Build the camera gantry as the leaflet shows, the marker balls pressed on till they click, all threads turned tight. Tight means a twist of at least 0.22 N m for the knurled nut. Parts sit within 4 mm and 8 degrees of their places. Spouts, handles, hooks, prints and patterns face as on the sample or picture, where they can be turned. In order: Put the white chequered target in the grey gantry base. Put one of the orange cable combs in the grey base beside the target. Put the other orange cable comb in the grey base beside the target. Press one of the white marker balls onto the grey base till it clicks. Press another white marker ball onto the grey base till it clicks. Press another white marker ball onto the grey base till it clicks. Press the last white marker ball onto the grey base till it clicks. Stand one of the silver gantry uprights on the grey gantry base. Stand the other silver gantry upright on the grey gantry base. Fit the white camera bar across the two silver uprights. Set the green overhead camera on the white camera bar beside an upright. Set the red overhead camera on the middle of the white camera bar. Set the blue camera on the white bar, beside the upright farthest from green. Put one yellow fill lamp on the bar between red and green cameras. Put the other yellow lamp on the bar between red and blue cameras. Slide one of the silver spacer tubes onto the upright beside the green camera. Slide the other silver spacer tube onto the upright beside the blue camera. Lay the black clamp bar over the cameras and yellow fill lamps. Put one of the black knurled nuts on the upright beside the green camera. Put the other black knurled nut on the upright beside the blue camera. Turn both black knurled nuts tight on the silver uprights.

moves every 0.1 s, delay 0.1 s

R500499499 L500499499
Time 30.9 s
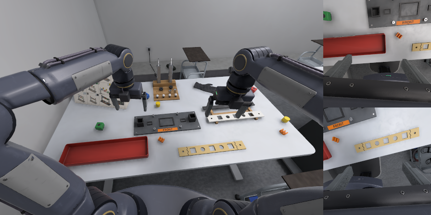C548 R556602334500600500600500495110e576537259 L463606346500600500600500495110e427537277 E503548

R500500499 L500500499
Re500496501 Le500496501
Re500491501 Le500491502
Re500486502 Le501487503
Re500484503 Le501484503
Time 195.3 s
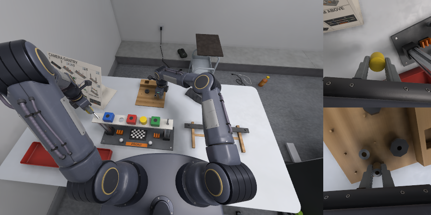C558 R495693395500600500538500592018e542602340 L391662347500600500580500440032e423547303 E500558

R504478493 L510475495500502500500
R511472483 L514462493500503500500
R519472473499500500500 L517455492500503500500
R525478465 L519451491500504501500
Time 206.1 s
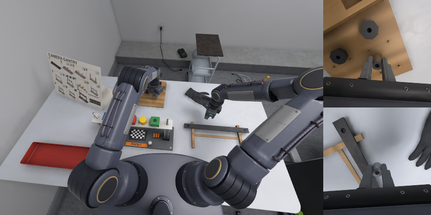C558 R565679346500600499538501592018e595562303 L483692394500600499579499439019e470587332 E500558

R468465486 L476469477e491460484
R465462484 L472467472
R464461484 L470465470
R464462485500500500500 L469467469
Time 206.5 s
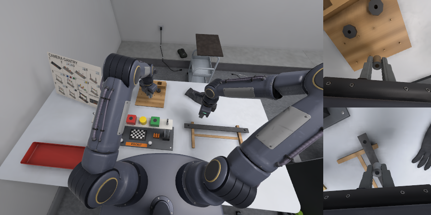C558 R550663340500600500538500592018e589553297 L473677384501600501580500439019e466570326 E500558

R464462485 L469467469
R465462484 L468467469
R465462485 L469467470
R464462485 L469467470
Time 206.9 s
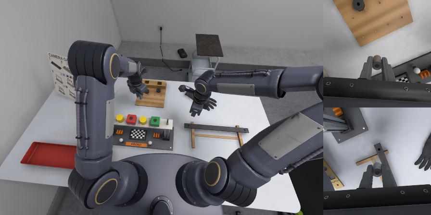C558 R535647334500600500538500592018e582544290 L460663371501600501580500439019e457553315 E500558

R465462485 L469467470
R465462485 L468466469
R464464485 L469467469
R460472483e490499506 L469467469
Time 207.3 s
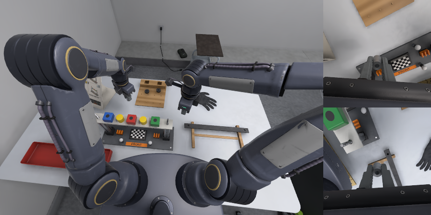C558 R520630328501600500538500592018e577540285 L446649358501600501579500439019e446541300 E500558

R458482482500499500500e487502515 L469467469
R462492484e486502518 L470468470
R469499486e485502518 L469468469
R481508491 L467471468
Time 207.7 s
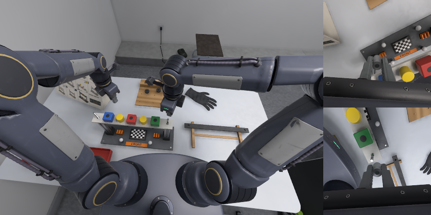C558 R505623322501600500538499593018e572539289 L435636347501600501579500439019e434533282 E500558

R493513496 L467476467
R499509499 L471483470
L477490477
L485499486
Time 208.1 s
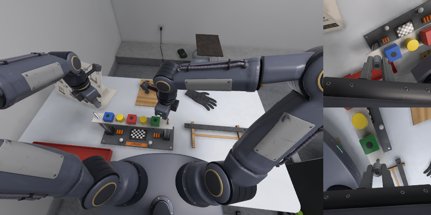C558 R500627320501600500538500593018e568541294 L420626332501600501579500439019e421533263 E500558

L493507493
L499507497
hold
hold
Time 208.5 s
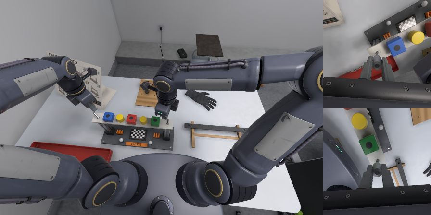C558 R500627320501600500538500593018e568541294 L417628330500600500579500439019e419533260 E500558

L500499499
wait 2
R501500499 L502499499
R502500499
hold
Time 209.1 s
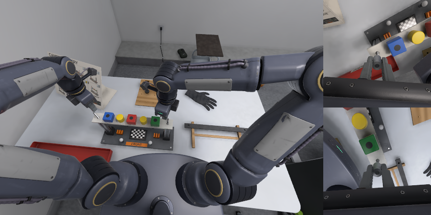C558 R500627320501600500538500593018e568541294 L417628330500600500580500439019e419533260 E500558

hold
hold
R502500498
R504501498
R505501497500500501500
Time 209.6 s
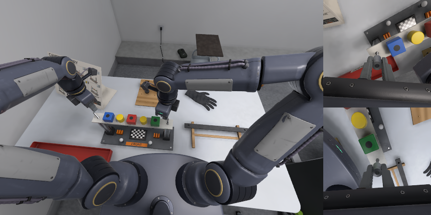C558 R501628320501600500538500593018e569541294 L418628330500600500579500439019e419533260 E500558

R505502497
R505502497
R504503498
R502504499
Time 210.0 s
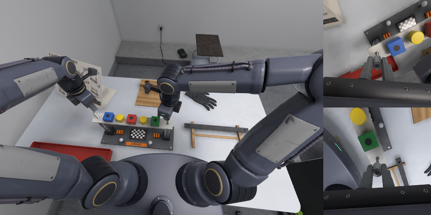C558 R503629319500600500538500593018e570540292 L417628330500600500579500439019e419533260 E500558

R500505499
R500505499
R501505499
R501505499
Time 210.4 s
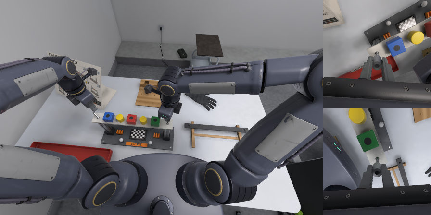C558 R503631319500600500537500593018e570541293 L417628330500600500579500439019e419533260 E500558

R500504499
R500502499
hold
hold
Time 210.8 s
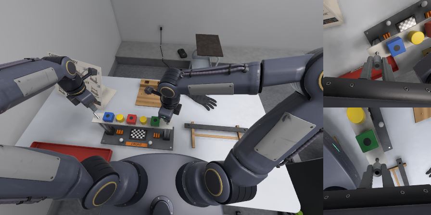C558 R503633319500600500538500593018e570541294 L417628330500600500579500439019e419533260 E500558

R501507499
R501514499
R500517499
R500516499
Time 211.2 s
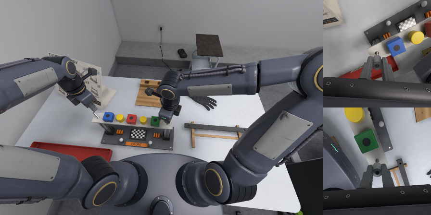C558 R503636319500600500538500593018e569542296 L417628330500600500579500439019e419533260 E500558

R501515499
R501513499
R500508499
hold
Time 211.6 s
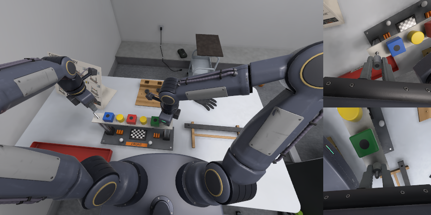C558 R503643319500600500537500593018e567543300 L417628330500600500579500439019e419533260 E500558

hold
L500500498
L499501496
L498501495
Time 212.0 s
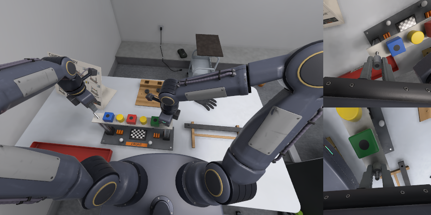C558 R503643319500600500538500593018e567543300 L417628329500600500579500439019e419533260 E500558

L497501494
L497501494
L499502496
L500504498
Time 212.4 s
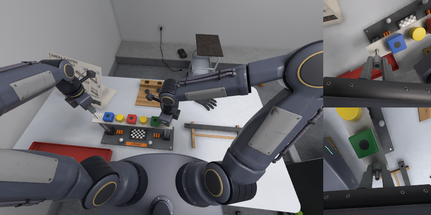C558 R503643319500600500538500593018e567543300 L416629327500600500579500439019e418534258 E500558

L500505499
L500505499
L500505499
L501505499
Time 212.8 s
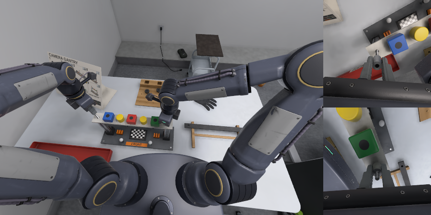C558 R503643319500600500538500593018e567543300 L416631327500600500579500439019e418533259 E500558

L501504499
hold
L500500499
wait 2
L500506499
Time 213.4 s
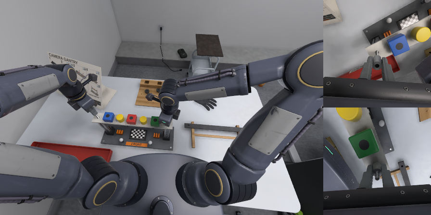C558 R503643319500600500538500593018e567543300 L416633327500600500579500439019e419533261 E500558

L500513499
L501516498
L501516498
L500515499
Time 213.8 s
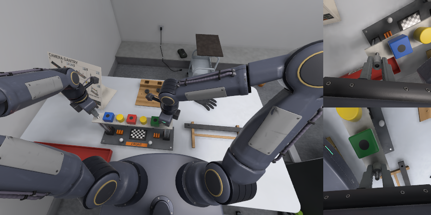C558 R503643319500600500538500593018e567543300 L416637327500600500579500439019e421533264 E500558

L500513499
L500507499
hold
hold
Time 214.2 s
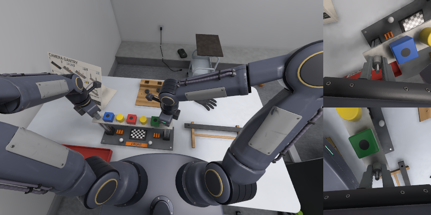C558 R503643319500600500538500593018e567543300 L416643327500600500579500439019e423533269 E500558

R501501499500500500514 L500500499500500501513
R501502499 L501501499e505499502
hold
hold
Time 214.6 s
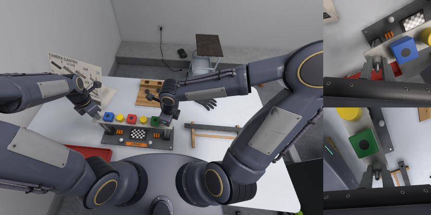C558 R503643319500600500538500593018e567543300 L416643327500600500579500439019e424533269 E500558

R500501499 L500500499
R500496499 L500496499
R500486499 L500487499
R501476499 L501476499
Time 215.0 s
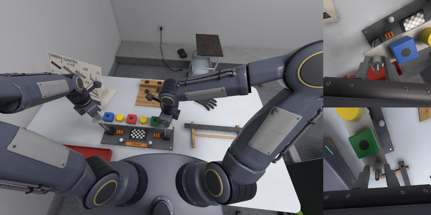C558 R503642319500600500537500593032e567543300 L416642327500600500579500439032e424532269 E500558

R501468499 L501466499
R501464499500500500518 L501461499
R506473500 L501466499
R514486502500499500500 L500477499
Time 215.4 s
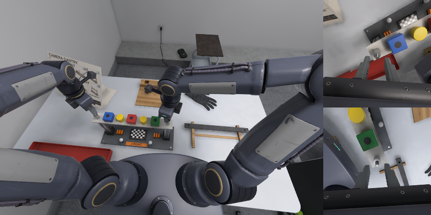C558 R503629319500600500538500593032e570540292 L416628327500600500579501439032e418534258 E500558

R528495504500497500500e516499483 L501488499
R539502505500495500500e518498477 L501496499
R546509507500495500500 L501499499
R549514507500495500500
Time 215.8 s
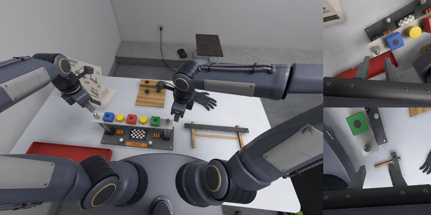C558 R517628322500600500533500595050e576539284 L416624327500600500579500439032e415535255 E500558

R548517507500495499500
R548517508500495499500
R549518508500494500500
R548517507500495500500
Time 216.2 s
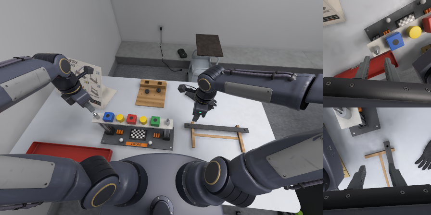C558 R537635326500600500525500597050e580538274 L416624327500600500579500439032e415534255 E500558

R549517507500495499500
R548517508501494499500
R548517508501494500500
R548517507500495500500
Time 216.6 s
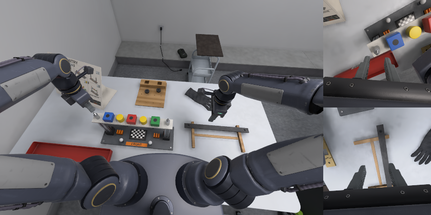C558 R559643329500600500517500599050e583538271 L416624327500600500579500439032e415534255 E500558

R546516507500495499500
R542515507501495499500
R533512505
R522507503500498499500
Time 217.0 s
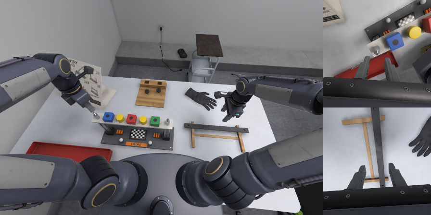C558 R576650332500600500511500599050e588541273 L416624327500600500579500439032e415534255 E500558

R511503501
hold
hold
hold
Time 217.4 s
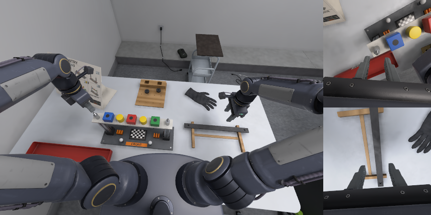C558 R582652334500600499509501600050e590543274 L416624327500600500579500439032e415534255 E500558

hold
hold
R499499499
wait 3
R500510499
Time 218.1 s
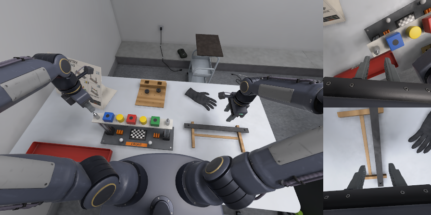C558 R582652334500600500509500600050e590543274 L416624327499600500579500439032e415534255 E500558

R500521499e512511511
R500528499
R500528499501500501500
R499528500
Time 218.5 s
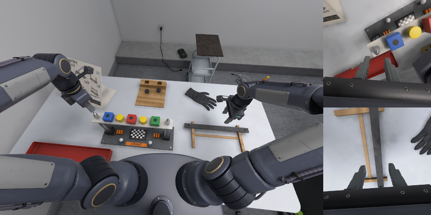C558 R582659334500600499509501600050e593546278 L416624327500600500579500439032e415534255 E500558

R500528499
R500528499
R500529499
R500528500
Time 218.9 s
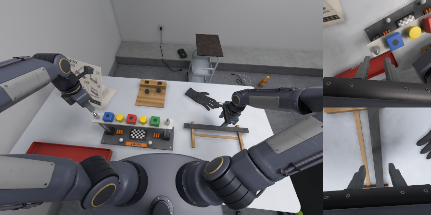C558 R582672334499600500509500600050e598553286 L416623327500600500579500439032e415534255 E500558

R500528500
R500528499
R499528499
R500525500
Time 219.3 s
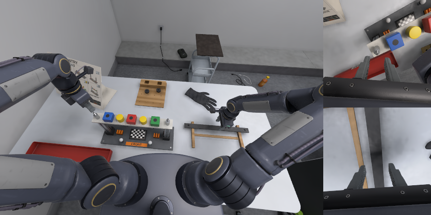C558 R582685334499600500509500600050e600561295 L416623327499600500579500439032e415535255 E500558

R500520500
R500511499
hold
hold
